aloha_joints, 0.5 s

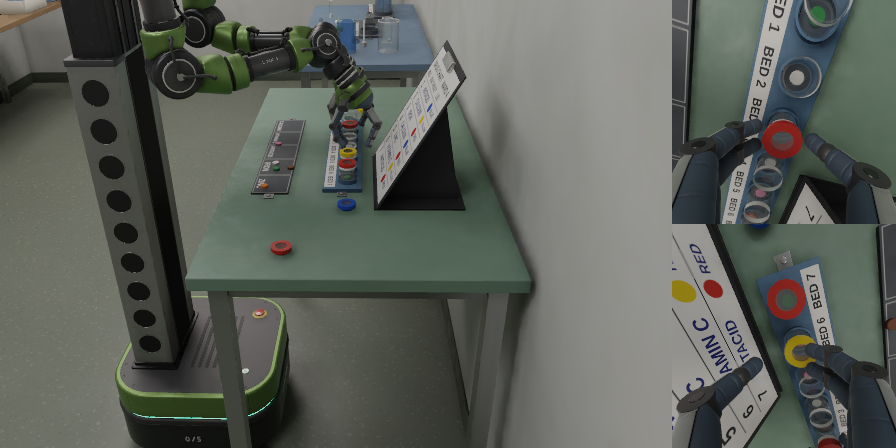R joints -30 -3 99 -29 -65 -133, 475 -56 91, 4 0 -100, -98 21 -4, 45, tips 0 -32 145, 12 31 146, -12 31 146. L joints -16 -10 102 -20 -57 -147, 456 150 65, 0 0 -100, 98 20 0, 46, tips 0 32 145, 12 -31 147, -12 -32 147. Torso joints 795. Base. Camera 500 -1462 655, -5 87 -49, 100 4 -2
[-0.272, -0.172, 1.787, -0.358, -1.002, -2.566, 0.36, 0.000, 0.032, 0.145, 0.012, -0.031, 0.147, -0.012, -0.032, 0.147, -0.519, -0.049, 1.732, -0.513, -1.140, -2.322, 0.36, 0.000, -0.032, 0.145, 0.012, 0.031, 0.146, -0.012, 0.031, 0.146, 0.795, 0.000, 0.000, 0.000]

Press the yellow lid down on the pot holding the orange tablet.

[-0.261, -0.146, 1.829, -0.360, -1.030, -2.595, 0.37, 0.000, 0.032, 0.145, 0.012, -0.031, 0.147, -0.012, -0.032, 0.147, -0.505, -0.027, 1.632, -0.537, -1.056, -2.288, 0.37, 0.000, -0.032, 0.145, 0.012, 0.031, 0.146, -0.012, 0.031, 0.146, 0.795, 0.000, 0.000, 0.000]
